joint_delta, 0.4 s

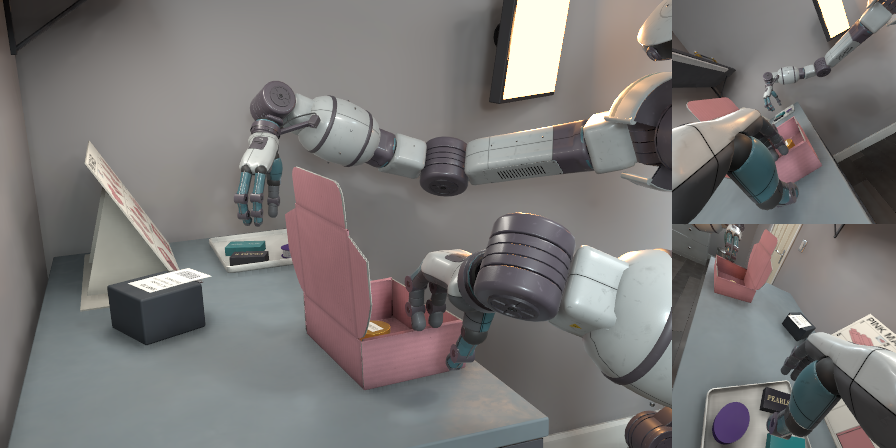R joints 107 44 -40 66 89 -88 -45, 900 -378 968, 4 3 -100, 51 86 5, 70, tips 22 12 154, 30 103 155, 6 103 154. L joints 79 53 -22 90 117 -81 -57, 743 305 930, 8 -45 -89, -15 88 -45, 49, tips 22 -23 153, 30 -93 155, 6 -93 155. Torso joints 290. Base. Camera 1026 1145 1283, -18 -96 -22, -98 19 -5

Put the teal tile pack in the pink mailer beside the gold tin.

R590423472209485409225501t500500500i500500500m500500500 L502499491500489495499485t499500500i501510499m501498500 B500500500
